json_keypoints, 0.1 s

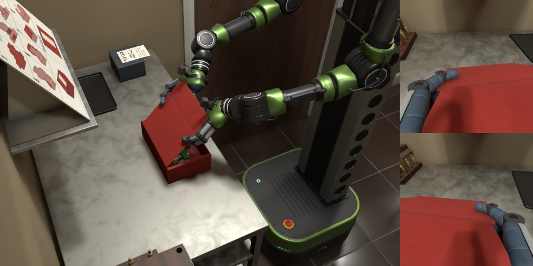R 606 -67 1011, 82 13 -56, 19 -98 4, 22, tips 0 -16 144, 12 23 147, -12 23 147. L 605 69 1011, 82 -13 -56, -19 -98 -4, 21, tips 0 15 143, 12 -22 147, -12 -24 146. Base. Camera 960 918 2013, -29 -61 -74, -90 43 0
{"right": {"points": [507.6, -83.2, 1077.8, 601.7, -46.4, 1009.8, 609.7, -87.8, 1011.5], "thumb": [0.0, -16.3, 144.0], "index": [11.5, 22.6, 147.0], "middle": [-11.5, 23.2, 146.6]}, "left": {"points": [507.4, 85.1, 1077.9, 601.6, 49.2, 1009.7, 609.2, 89.3, 1011.3], "thumb": [0.0, 15.2, 143.1], "index": [11.5, -22.0, 146.5], "middle": [-11.5, -23.6, 145.7]}, "base": [0.0, 0.0, 0.000]}

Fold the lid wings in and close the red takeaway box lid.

{"right": {"points": [528.0, -78.5, 1102.1, 613.6, -46.2, 1021.9, 620.3, -85.6, 1023.2], "thumb": [0.0, -18.3, 145.0], "index": [11.5, 17.6, 146.0], "middle": [-11.5, 20.6, 145.7]}, "left": {"points": [527.7, 80.4, 1101.9, 614.8, 55.7, 1022.0, 618.9, 80.7, 1022.8], "thumb": [0.0, 13.2, 142.1], "index": [11.5, -14.1, 144.6], "middle": [-11.5, -20.1, 144.9]}}
